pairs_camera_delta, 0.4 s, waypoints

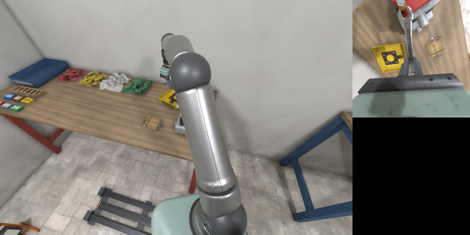R -28 -175 769, 1 67 74, -65 57 -51, 12. Head -10 48. Camera 680, 0 -66 -75

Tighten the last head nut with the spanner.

position x=+6 y=+3 z=-2 rotation rx=+0.0 ry=+0.1 rz=+0.0 grip=-12 | head pan=-0.1 tilt=+0.0
